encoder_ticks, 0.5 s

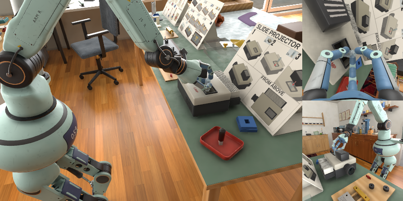R joints 0 29 116 -36 -29 80, 603 66 136, 75 28 -61, 58 -71 39, 18, tips 0 -18 147, 13 7 146, -15 9 147. Torso joints 261. Base. Camera 375 -654 597, 0 80 -59, 100 -6 -7
2053,2373,3369,1640,1719,2955,18,0,-18,147,13,7,146,-15,9,147,261,0,0,2048

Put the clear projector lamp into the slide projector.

2053,2389,3368,1655,1708,2937,2,-1,-6,142,7,3,143,-3,-2,140,261,0,0,2048
